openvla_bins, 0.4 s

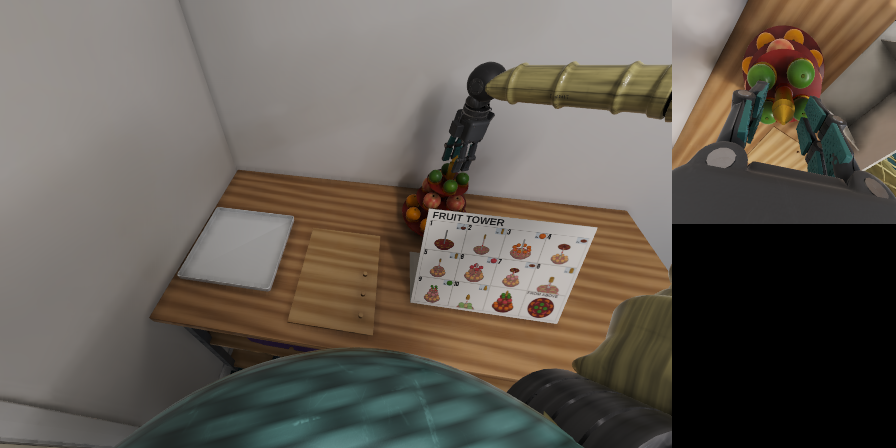R 365 -193 861, 0 65 76, 23 74 -63, 48. Base. Head -13 50. Camera 822, 0 -65 -76

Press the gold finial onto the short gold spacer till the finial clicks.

131 106 100 128 128 128 110 128 128 128 128 128
